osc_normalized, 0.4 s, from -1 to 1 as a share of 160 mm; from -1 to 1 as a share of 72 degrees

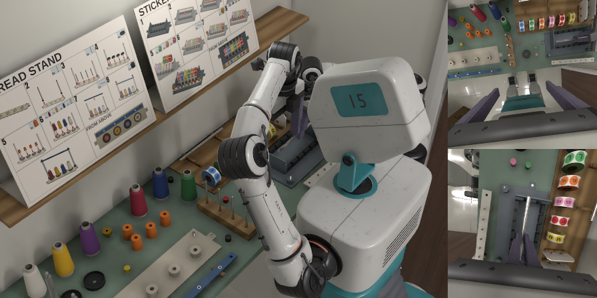R 451 -346 91, 11 0 -99, 99 0 11, 9. L 304 -25 345, 0 0 -100, 0 -100 0, 128. Base. Camera -378 977 1382, 49 -57 -66, -77 -64 -2

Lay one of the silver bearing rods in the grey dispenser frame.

[-0.006, -0.003, -0.067, 0.000, 0.000, 0.000, 1.00, 0.000, 0.000, 0.000, 0.000, 0.000, 0.000, -1.00, 0.000, 0.000, 0.000]
